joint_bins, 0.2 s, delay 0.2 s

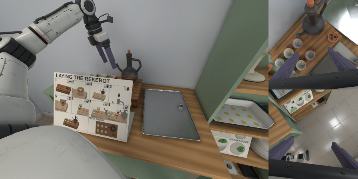R joints 144 68 -104 119 -68 106 -114, 365 -321 316, 25 -7 -97, -26 -97 0, 128. L joints 132 75 -108 80 98 -100 -6, 466 524 277, 25 -4 -97, -18 -98 -1, 100. Torso joints 395. Base. Head 40 37. Camera 136 56 498, 61 52 -60, 65 -76 0

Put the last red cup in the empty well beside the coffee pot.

128 128 128 128 128 128 128 255 131 128 131 131 129 123 132 199 128 128 128 128 128 128
